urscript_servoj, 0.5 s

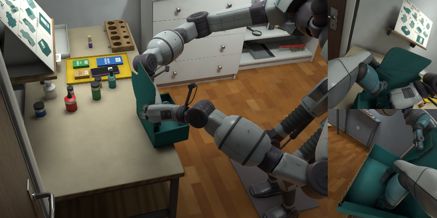R joints 89 36 -68 84 93 -66 -49, 762 -65 823, 0 0 -100, 5 100 0, 55, tips 20 18 153, 30 93 154, 5 95 154. L joints 74 44 -50 106 52 -39 80, 804 39 981, 11 -84 -54, -99 -13 0, 5, tips 22 -41 151, 29 -66 153, 6 -67 153. Torso joints 430. Base. Camera 1041 1091 1913, -20 -73 -66, -97 25 2
servoj([1.5518, 0.6212, -1.1841, 1.4708, 1.6306, -1.1468, -0.8555]) # right
rq_move(138) # right
set_thumb([0.020, 0.018, 0.153]) # right
set_index([0.030, 0.093, 0.154]) # right
set_middle([0.005, 0.095, 0.154]) # right
servoj([1.2920, 0.7634, -0.8744, 1.8517, 0.9067, -0.6858, 1.3985]) # left
rq_move(245) # left
set_thumb([0.022, -0.041, 0.151]) # left
set_index([0.029, -0.066, 0.153]) # left
set_middle([0.006, -0.067, 0.153]) # left
set_torso([0.430])
set_base([0.000, 0.000, 0.0000])

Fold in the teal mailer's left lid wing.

servoj([1.5371, 0.6177, -1.1877, 1.4571, 1.6288, -1.1346, -0.8715]) # right
rq_move(144) # right
set_thumb([0.022, 0.023, 0.153]) # right
set_index([0.030, 0.094, 0.155]) # right
set_middle([0.005, 0.094, 0.154]) # right
servoj([1.2938, 0.7589, -0.8765, 1.8449, 0.9079, -0.6850, 1.3956]) # left
rq_move(238) # left
set_thumb([0.022, -0.038, 0.152]) # left
set_index([0.030, -0.067, 0.154]) # left
set_middle([0.006, -0.068, 0.154]) # left
set_base([0.000, 0.000, -0.0001])
